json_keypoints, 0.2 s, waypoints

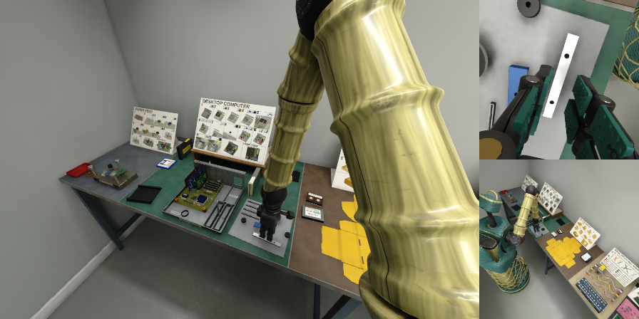R 532 -202 66, 0 0 -100, -81 59 0, 26. Base. Head -10 35. Camera 137 -16 726, 81 -14 -57, -17 -98 0
{"arm": {"points": [532.4, -201.9, 186.3, 550.8, -215.7, 66.3, 513.6, -188.6, 66.3]}, "base": [0.0, 0.0, 0.000], "head": [-0.174, 0.612]}

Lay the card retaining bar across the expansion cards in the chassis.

{"arm": {"points": [532.4, -202.2, 165.1, 551.0, -215.9, 45.1, 513.7, -188.8, 45.0]}, "head": [-0.172, 0.611]}
